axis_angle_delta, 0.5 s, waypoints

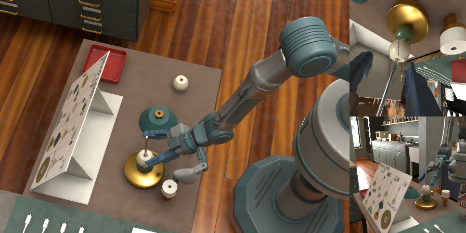R 485 492 913, 51 56 -65, -74 67 0, 76. Base. Camera 187 976 2241, 22 -43 -88, -81 -58 8

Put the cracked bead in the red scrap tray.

position: 1.6 1.2 -4.6; rotation: 0.17 -0.63 -0.76 0.7
